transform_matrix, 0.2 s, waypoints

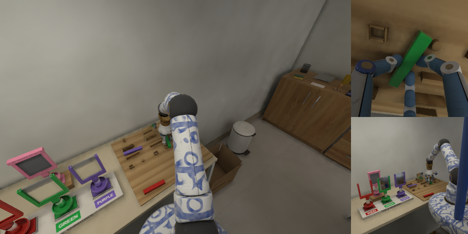R 561 -228 885, 1 0 -100, 31 95 0, 25, tips 0 -21 147, 16 11 146, -17 11 146. Base. Camera 9 101 1618, 62 -45 -65, -59 -81 0
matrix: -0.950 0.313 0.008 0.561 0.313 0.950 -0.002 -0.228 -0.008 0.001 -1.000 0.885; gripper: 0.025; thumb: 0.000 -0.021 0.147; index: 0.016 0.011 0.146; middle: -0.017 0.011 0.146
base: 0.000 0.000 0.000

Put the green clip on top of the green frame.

matrix: -0.950 0.313 0.008 0.561 0.313 0.950 -0.002 -0.228 -0.008 0.001 -1.000 0.898; gripper: 0.008; thumb: 0.000 -0.015 0.144; index: 0.012 0.006 0.143; middle: -0.013 0.006 0.143
